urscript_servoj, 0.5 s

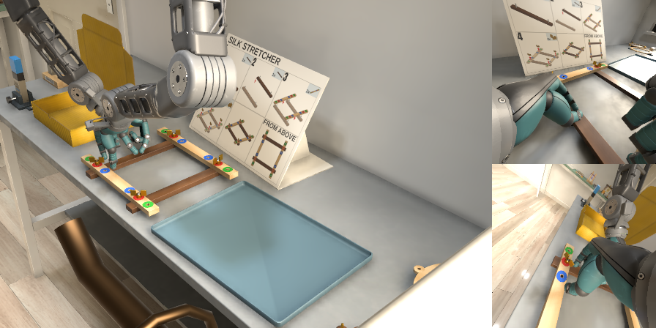R joints -13 35 -91 103 -20 -32 8, -86 8 854, 0 0 -100, -3 100 0, 25, tips 15 21 124, 14 78 126, 6 43 74, -10 40 66. L joints -51 22 -28 89 -26 16 61, 16 66 824, -12 -62 -78, -98 18 0, 0, tips 20 -37 123, 17 -53 122, 7 -44 73, -10 -41 65. Torso joints 688. Base. Camera -456 -1268 1599, 45 74 -51, 85 -52 0
servoj([-0.2272, 0.6127, -1.5924, 1.7907, -0.3533, -0.5534, 0.1447]) # right
rq_move(190) # right
set_thumb([0.015, 0.021, 0.124]) # right
set_index([0.014, 0.078, 0.126]) # right
set_middle([0.006, 0.043, 0.074]) # right
set_ring([-0.010, 0.040, 0.066]) # right
servoj([-0.8908, 0.3809, -0.4909, 1.5500, -0.4582, 0.2738, 1.0662]) # left
rq_move(255) # left
set_thumb([0.020, -0.037, 0.123]) # left
set_index([0.017, -0.053, 0.122]) # left
set_middle([0.007, -0.044, 0.073]) # left
set_ring([-0.010, -0.041, 0.065]) # left
set_torso([0.688])
set_base([0.000, 0.000, 0.0000])

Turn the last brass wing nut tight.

servoj([-0.3228, 0.5775, -1.5684, 1.7413, -0.4662, -0.5485, 0.1805]) # right
rq_move(201) # right
set_index([0.015, 0.070, 0.125]) # right
set_middle([0.006, 0.044, 0.075]) # right
set_ring([-0.010, 0.040, 0.067]) # right
servoj([-0.8817, 0.3663, -0.4873, 1.5222, -0.4625, 0.2739, 1.0558]) # left
rq_move(238) # left
set_thumb([0.015, -0.032, 0.124]) # left
set_index([0.015, -0.062, 0.125]) # left
set_ring([-0.010, -0.041, 0.064]) # left
set_torso([0.687])
